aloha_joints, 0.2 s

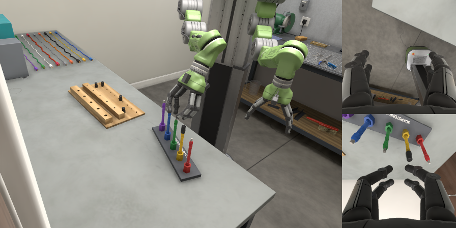R joints -36 41 14 51 124 105 108, 664 106 213, 48 -14 -87, 29 96 0, 26, tips 18 -21 147, 18 21 146, -18 20 146, -18 -20 146. L joints 26 -16 70 57 122 145 -174, 452 377 177, 0 0 -100, 0 -100 0, 126, tips 18 74 147, 18 -74 147, -18 -74 147, -18 74 147. Torso joints 846. Base. Camera 1311 424 670, -74 -39 -54, -51 86 8
[0.448, -0.273, 1.225, 0.996, 2.127, 2.538, -3.033, 1.00, 0.018, 0.074, 0.147, 0.018, -0.074, 0.147, -0.018, -0.074, 0.147, -0.018, 0.074, 0.147, -0.631, 0.711, 0.238, 0.891, 2.158, 1.825, 1.880, 0.20, 0.018, -0.021, 0.147, 0.018, 0.021, 0.146, -0.018, 0.020, 0.146, -0.018, -0.020, 0.146, 0.846, 0.000, 0.000, 0.000]

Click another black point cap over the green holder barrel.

[0.448, -0.274, 1.225, 0.997, 2.127, 2.537, -3.032, 1.00, 0.018, 0.074, 0.147, 0.018, -0.074, 0.147, -0.018, -0.074, 0.147, -0.018, 0.074, 0.147, -0.586, 0.530, 0.346, 1.053, 2.117, 1.937, 1.761, 0.21, 0.018, -0.021, 0.147, 0.018, 0.021, 0.147, -0.018, 0.020, 0.146, -0.018, -0.020, 0.146, 0.846, 0.000, 0.000, 0.000]
